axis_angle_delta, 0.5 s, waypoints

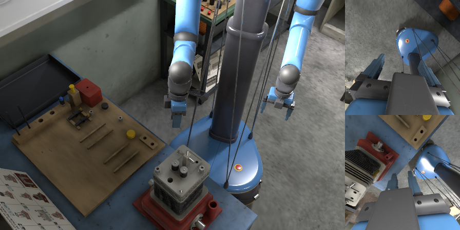R 457 -123 1033, 9 -1 -100, -89 -44 -8, 30. L 160 217 891, 0 0 -100, 0 -100 0, 94. Base. Camera 1204 125 2040, -59 -21 -78, -35 94 2

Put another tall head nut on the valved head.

right position: -5.8 -16.1 -9.5; rotation: -0.16 0.12 0.98 21.8
left position: 0.0 0.0 0.0; rotation: 0.99 -0.17 -0.03 0.1
base: 0.0 0.0 0.0
